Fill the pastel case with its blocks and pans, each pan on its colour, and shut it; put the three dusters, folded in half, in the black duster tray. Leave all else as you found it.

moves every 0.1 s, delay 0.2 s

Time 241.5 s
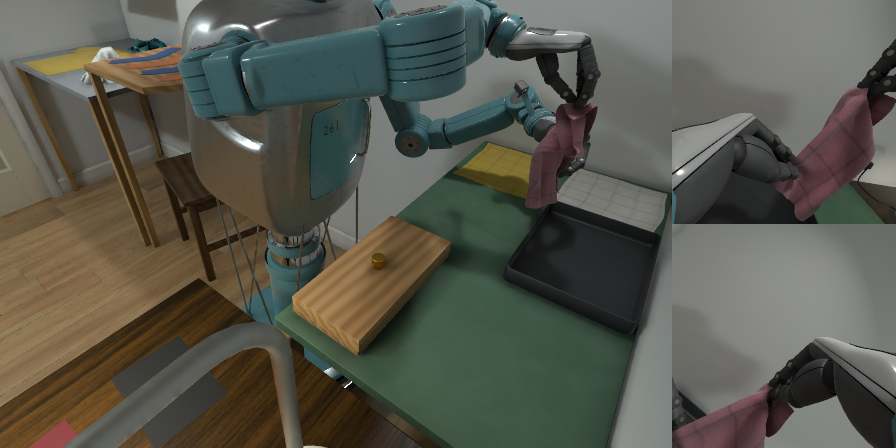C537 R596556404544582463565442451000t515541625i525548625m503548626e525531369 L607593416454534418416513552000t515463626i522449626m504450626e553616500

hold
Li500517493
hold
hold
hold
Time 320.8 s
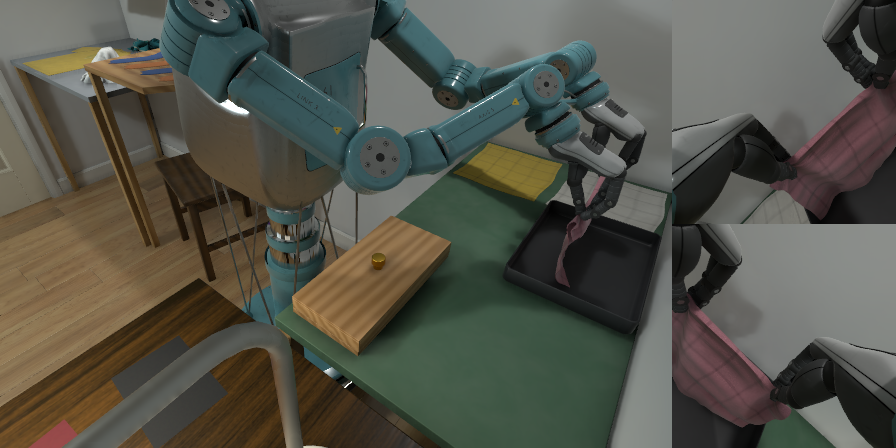C537 R606598386513599489578483439000t515539625i520550626m504547625e514572380 L633598417513598489430517569000t512462626i517449626m504451626e575581497

hold
hold
hold
hold
hold
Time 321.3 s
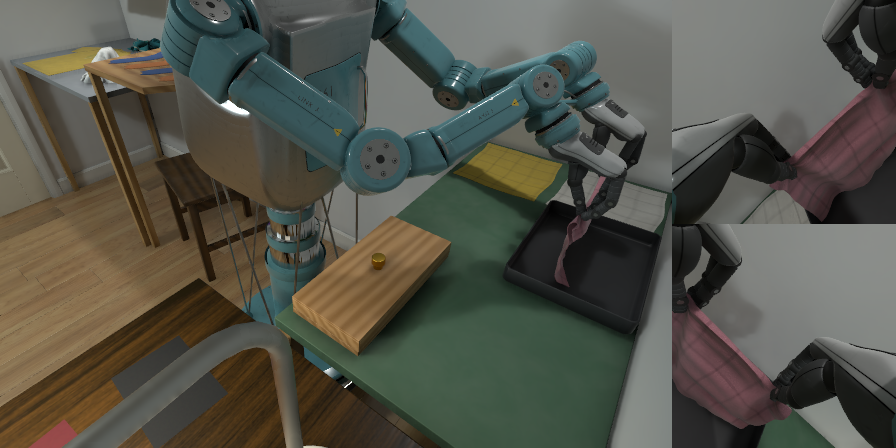C537 R606598386513598489578483439000t515539625i520550626m504547625e514572380 L633597417513598489430517569000t512462626i517449626m504451626e575581497

hold
hold
hold
R499498500 L499498500
R498495501e502496496 L498495501501500501500
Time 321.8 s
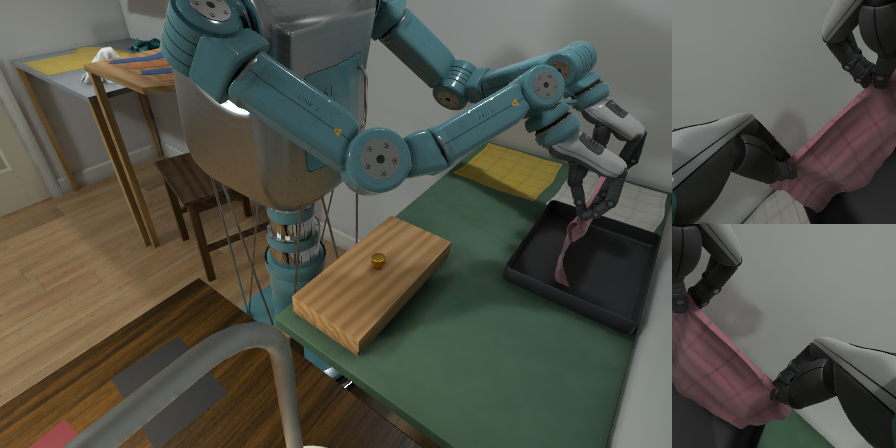C537 R606598386513598489578483439000t515539625i520550626m504547625e514572380 L633597417513598489430517569000t512462626i517449626m504451626e575581497

R497490503501500501500e503491492 L497490503
R495486504e504488490 L495486505501500501500
R493482506501500502500e504487490 L493482507501500502500
R490479508501500502500e505486489 L490480509501499502500
R484482513502500503500e503486488 L484482513502499503500
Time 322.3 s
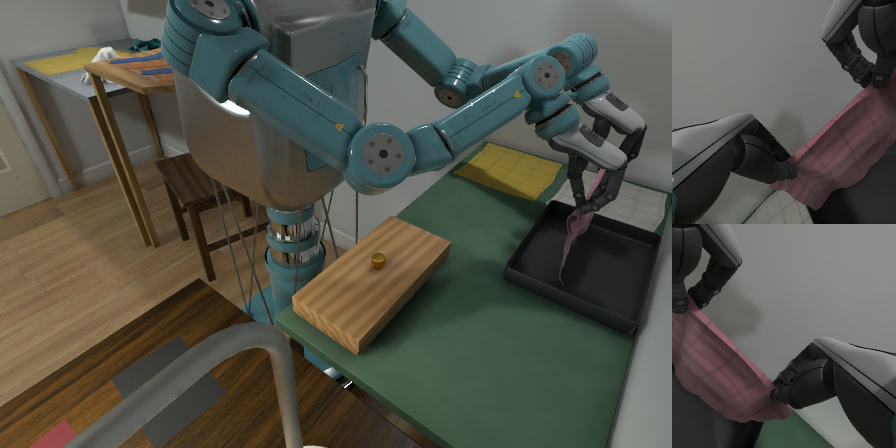C537 R604593387512599490578484439000t515539625i520550626m504547625e515568376 L631593419512599490429515569000t512462626i517449626m504451626e576579498

R478487518503500504500e502487488 L478487517503500504500
R474493521504500504500e501489489 L474493521504500504500
R472497524504500505500e501490490 L472497524504500505500
R471498524504500505500e501489492 L471499524504500505500
R470499525504500505500e502488494 L470499524504500505500
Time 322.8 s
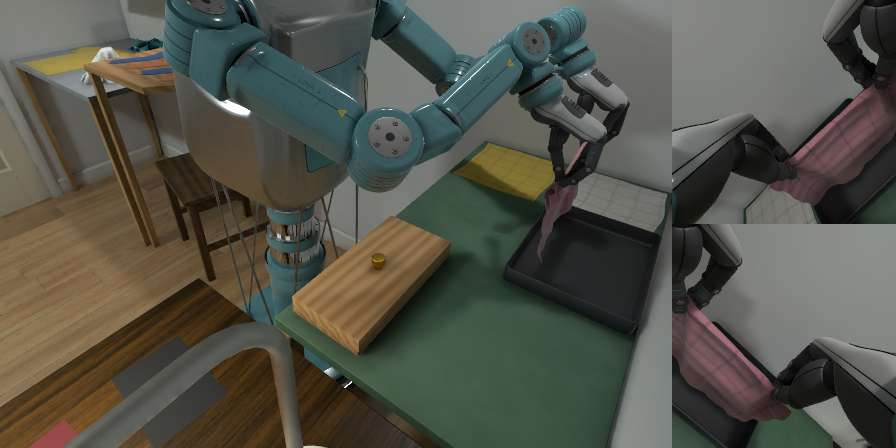C537 R594586396507600494579491439000t515539625i520550626m504547625e516562370 L620586428507600495428508569000t512462626i517449626m504451626e576580504

R470499525504500506500e503488495 L470499525504500505500
R470500524504500506500e504488497 L470500524505501506500
R471501524505500506500e504487498 L471501524505500506500e500495521
R471502524505500506500e504487499 L471502524505500506500e503487529
R471504525505500507500e504488501 L471504525505500507500e504483532
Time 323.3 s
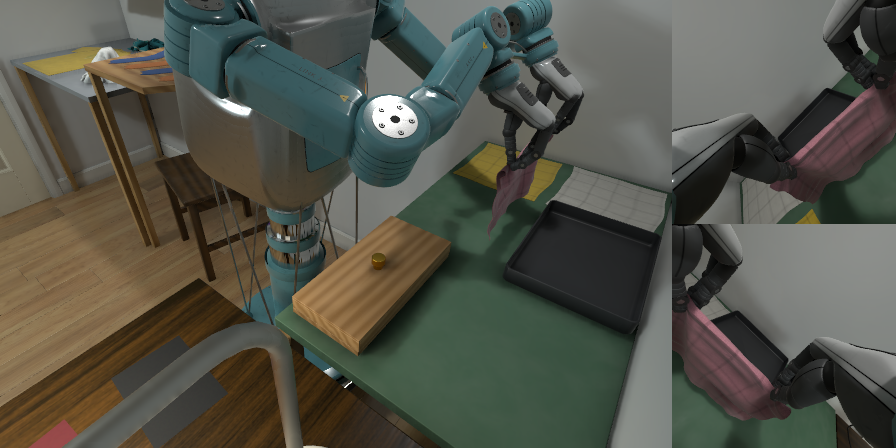C537 R578586409498600501579502439000t515539625i520551626m504547625e517555367 L604585441498600502428497569000t512462626i517449626m504451626e574580514

R471504525505500507500e504488502 L471505524505500508500e503481531
R472504524506500507500e504488502 L471506523506500508500e503480531
R472505523506500507500e504488502 L471505523506500507500e502477530
R475505520505500506500e504489503 L474504521505500506500e501478527
R478504518504500505500e504490503 L478504518504500506500e499481523
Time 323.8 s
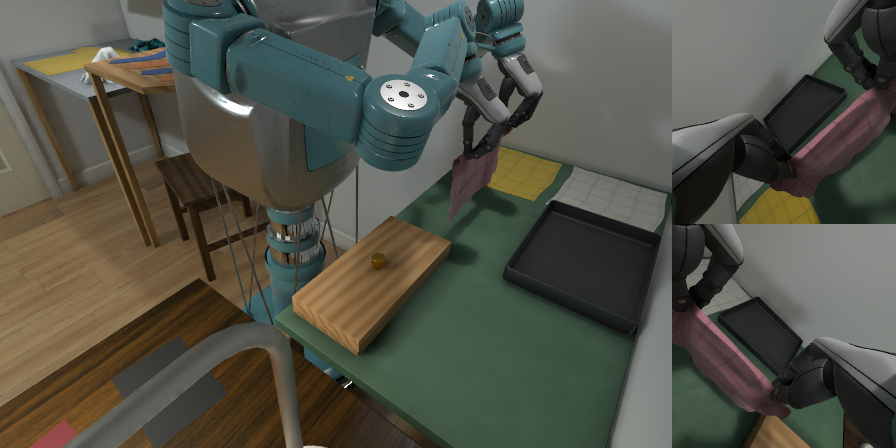C537 R562588423487599511578517439000t515539625i520551626m504547625e519549367 L589587454487599511429483568000t512462626i517448626m504451626e576570530

R482503515503500505500e504490503 L482504514503500505500e499483518
R486502511502500504500e504489502 L486503511502500504500
R491501508502500502500e503490501 L491502508502500503500
R495501504e501492500 L494501505
R498500502501500501500e500495500
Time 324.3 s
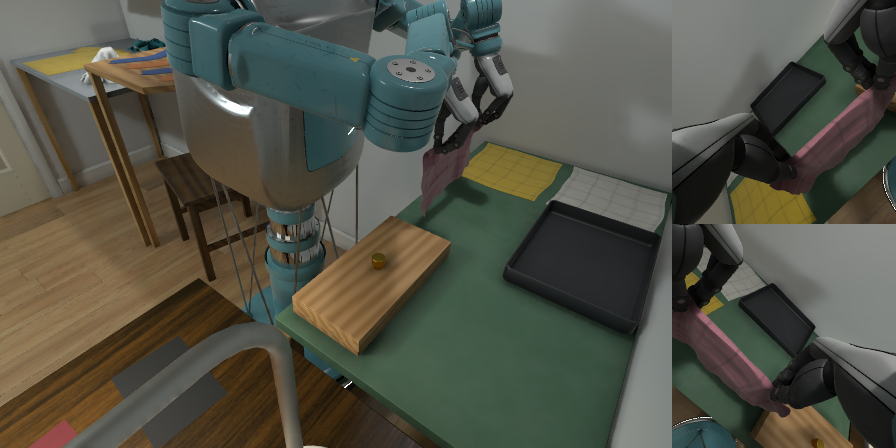C537 R552589431480597517576526440000t515539625i520551626m504547625e521544369 L578589463480596517431473567000t512462626i517448626m504451626e575563539

hold
hold
hold
hold
hold
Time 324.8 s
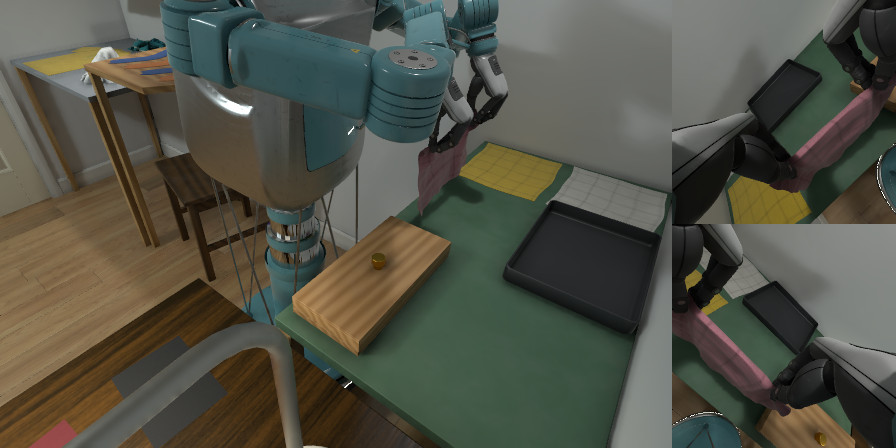C537 R551590432479596518576528441000t515539625i520551626m504547625e521542369 L577589464479596518431472567000t512462626i517448626m504451626e575563539

hold
hold
hold
R499501501501500501500 L499500501501500502500
R497502502502500503500e500495498 L497501503502500503500
R494503504504500506500e500491497 L495503505504500505500e503495500
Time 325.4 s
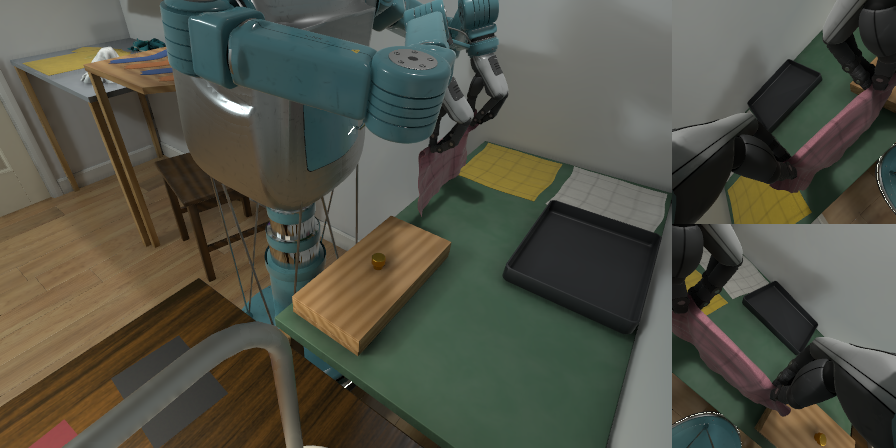C537 R551589432479596518576528441000t515539625i520551626m504547625e521543369 L577589464478596518431472567000t512462626i517448626m504451626e575563539

R492503506507500508500e499491496 L492505507507500508500e506490500
R490505508509500510500e498496495 L490506508509500510500e507491498
R488506509510500512500e498503496 L489507509509500511500e504496497
R489508508508500511500 L490509509508500510500
R493511506506500507500 L493511507506501508500
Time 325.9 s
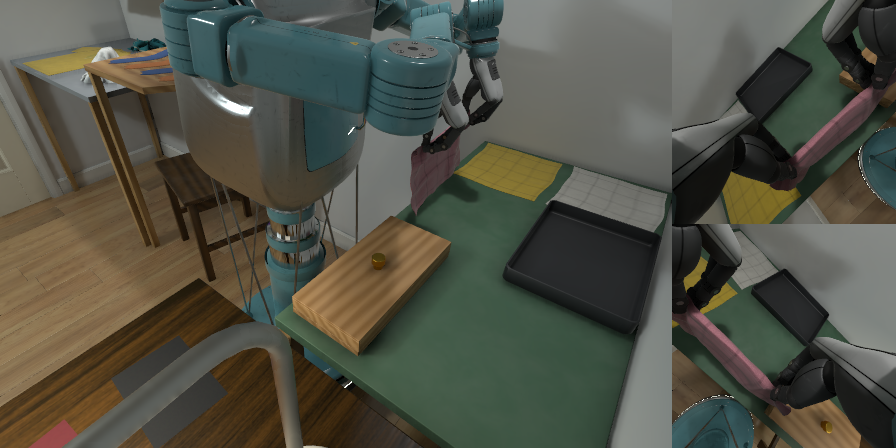C537 R546591436466590528571544445000t515539625i520551626m504547625e520540367 L573591467466590529436456563000t512462626i517448626m504451626e577560538

R498515501 L498515502502501503500
R503518497499500498500 L503518497498500498500
R508516493495500494500 L508516493495500494500
R511514492493500491500 L511514491493500492500
R512512490492500490500 L512513490492500490500
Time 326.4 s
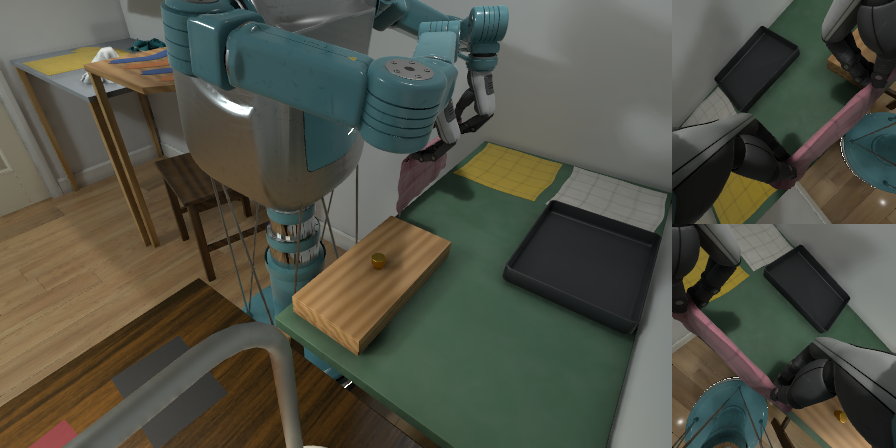C537 R545599437461586533568551447000t515539625i520551626m504547625e519545366 L571598469461586533439449561000t512462626i517448626m504451626e576562539

R512512490492500490500 L513512490492500490500
R512513490492500490500 L512512490492500490500
R512513490492500490500e501505504 L512513490491499490500
R512513490491500490500e499513504 L512514491491499489500
R511514491491500489500e498518505 L511514491491500489500
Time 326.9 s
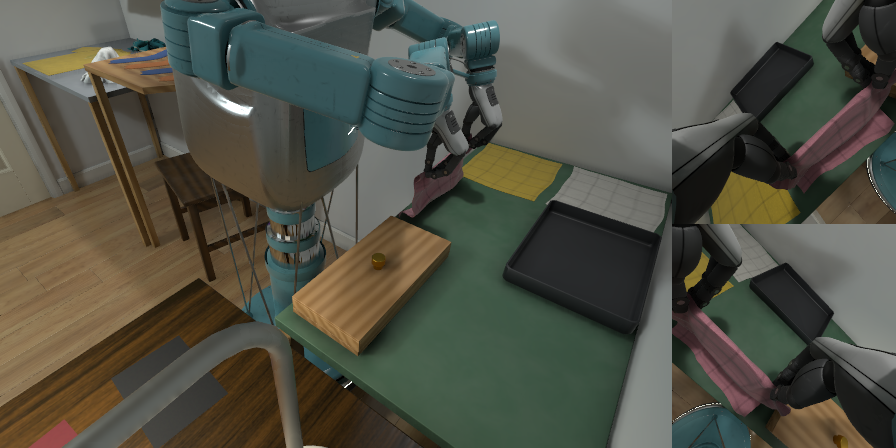C537 R552606431477595520575530441000t515539625i520551626m504547625e520545368 L578606463476595520432469567000t512462626i517448626m504451626e572564543

R511515491491500488500e497519506 L511514491491500489500
R510515491491500488500e497519506 L511515491490500489500
R511515491491500489500e496519506 L511515491490500488500
R511515491491500489500e496520506 L511515492491500488500
R510515491491500489500e495520506 L511515491491500489500
